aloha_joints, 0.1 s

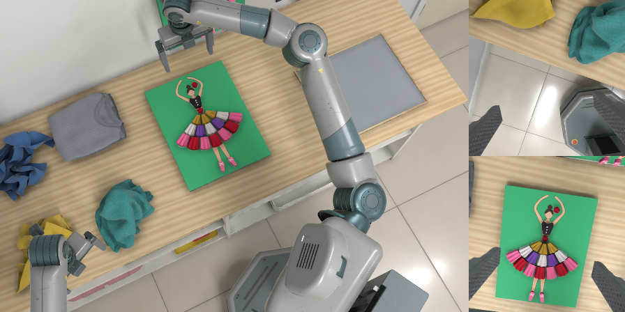R joints 116 34 -101 64 -73 102 58, 712 -322 1131, 0 0 -100, -47 -88 0, 128. L joints 123 52 -103 102 -68 98 -130, 561 324 1104, 0 0 -100, 0 -100 0, 128. Torso joints 641. Base. Camera 118 228 2479, 21 -27 -94, -81 -59 -1
[2.141, 0.905, -1.806, 1.787, -1.187, 1.710, -2.273, 1.00, 2.019, 0.602, -1.767, 1.118, -1.267, 1.787, 1.005, 1.00, 0.641, 0.000, 0.000, 0.000]

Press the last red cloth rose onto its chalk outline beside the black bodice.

done
